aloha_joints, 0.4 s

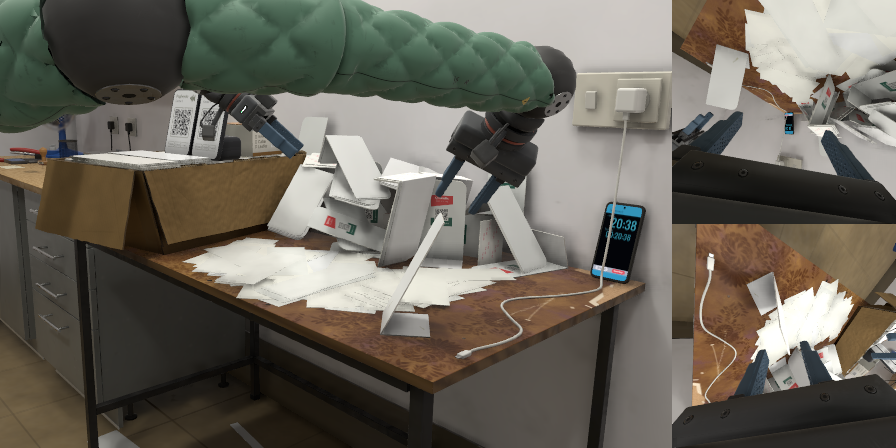R joints -51 114 43 67 147 -82 -44, 808 -690 221, 14 62 -77, -59 68 44, 44. L joints 113 8 -103 95 71 -45 58, 792 -321 268, 54 -54 -65, 71 71 0, 110. Torso joints 485. Camera 64 -1225 359, 67 72 -20, 73 -68 2
[1.973, 0.139, -1.792, 1.658, 1.231, -0.777, 1.020, 1.00, -0.890, 1.992, 0.744, 1.168, 2.567, -1.440, -0.762, 0.40, 0.485]

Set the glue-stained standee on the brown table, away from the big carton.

[1.972, 0.138, -1.792, 1.657, 1.232, -0.777, 1.018, 1.00, -0.855, 2.008, 0.751, 1.060, 2.569, -1.557, -0.781, 0.40, 0.484]
